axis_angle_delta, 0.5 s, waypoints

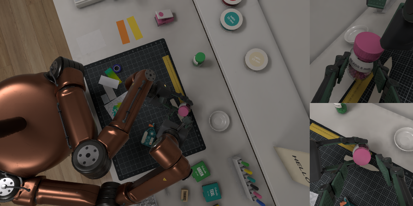R 616 273 182, 8 50 -86, 100 -3 7, 66. L 622 333 85, 86 5 -51, -25 -83 -50, 51. Camera 536 203 1067, -5 9 -100, 91 42 0

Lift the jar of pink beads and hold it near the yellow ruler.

right position: 0.1 0.2 -0.1; rotation: 0.09 0.58 -0.81 1.3
left position: 0.0 0.0 0.0; rotation: -0.22 0.44 -0.87 0.1; gripper: 4.2
